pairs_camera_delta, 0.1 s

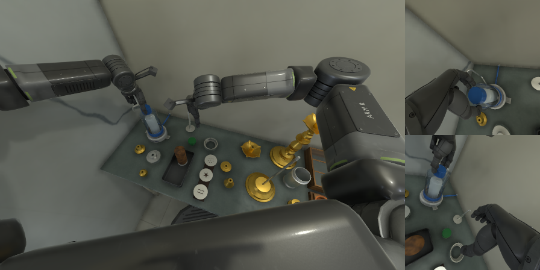R -35 -75 564, 0 57 82, -33 -77 54, 76, tips 15 1 124, 21 92 126, 4 92 126, -13 93 121, -28 93 108. L -269 -124 623, 9 71 70, 42 61 -67, 50, tips 15 -14 124, 24 -79 126, 7 -79 125, -9 -40 65, -21 -39 59. Base. Head -8 55. Camera 649, 0 -57 -82

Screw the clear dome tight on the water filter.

R: position x=+0 y=+0 z=+0 rotation rx=+0.0 ry=-0.1 rz=+0.0 grip=+1 thumb thumb_x=+0 thumb_y=+0 thumb_z=+0 index index_x=+0 index_y=+0 index_z=+0 middle middle_x=+0 middle_y=+0 middle_z=+0 ring ring_x=+0 ring_y=-1 ring_z=+0 little little_x=+0 little_y=+2 little_z=+0 | L: position x=+1 y=+1 z=+0 rotation rx=-0.6 ry=-17.6 rz=-25.6 grip=+1 thumb thumb_x=+0 thumb_y=+0 thumb_z=+0 index index_x=+0 index_y=+0 index_z=+0 middle middle_x=+0 middle_y=+0 middle_z=+0 ring ring_x=+0 ring_y=+0 ring_z=+0 little little_x=+0 little_y=+0 little_z=+0 | base forward=+0 left=+0 turn_left=+0.0 | head pan=+0.1 tilt=+0.0
